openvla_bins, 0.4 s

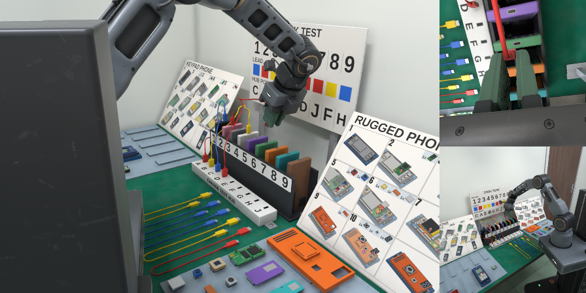R 135 -71 893, -23 68 69, 85 -20 48, 11. Base. Camera 1307, 0 -92 -39

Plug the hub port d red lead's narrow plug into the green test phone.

129 146 138 130 128 127 0 128 128 128
